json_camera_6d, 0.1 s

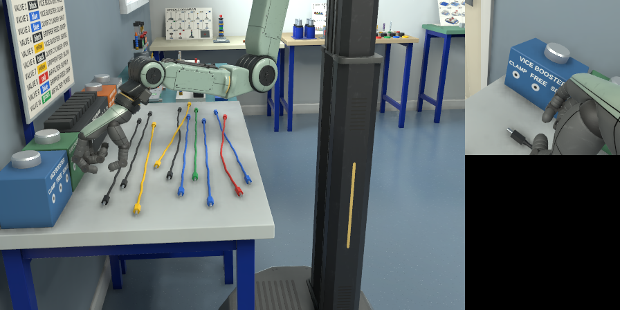R -305 43 1176, 8 99 11, -97 10 -20, 11, tips 22 35 129, 24 77 130, 8 52 90, -13 48 79. Base. Camera 1357, -1 -94 -35
{"arm": {"position": [-0.305, 0.043, 1.176], "rotation": [0.213, 0.087, -0.973, -0.974, 0.097, -0.204], "gripper": 0.011, "thumb": [0.022, 0.035, 0.129], "index": [0.024, 0.077, 0.130], "middle": [0.008, 0.052, 0.090], "ring": [-0.013, 0.048, 0.079]}, "base": [0.000, 0.000, 0.000]}

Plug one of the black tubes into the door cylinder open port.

{"arm": {"position": [-0.304, 0.064, 1.173], "rotation": [0.223, 0.078, -0.972, -0.971, 0.099, -0.216], "gripper": 0.011, "thumb": [0.022, 0.035, 0.129], "index": [0.023, 0.077, 0.130], "middle": [0.008, 0.053, 0.089], "ring": [-0.013, 0.048, 0.079]}, "base": [0.000, 0.000, 0.000]}
